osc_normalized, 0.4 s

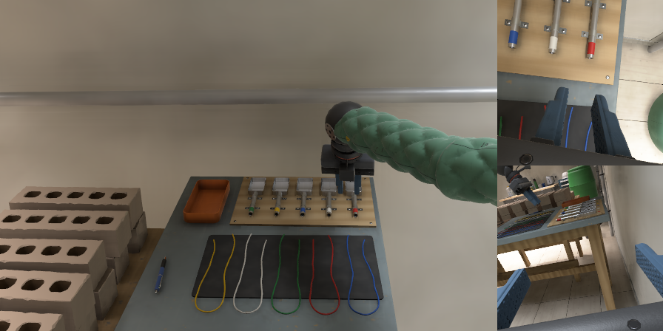R 474 -50 931, 56 83 -7, 83 -56 -3, 110. L 660 597 939, 32 -31 -90, -70 -71 0, 26. Camera -309 1452 1544, 79 -48 -39, -54 -84 -5

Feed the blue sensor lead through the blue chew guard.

[0.000, -0.001, 0.000, 0.000, 0.000, 0.000, -1.00, -0.166, 0.146, -0.393, 0.206, 0.229, 0.098, 0.68]
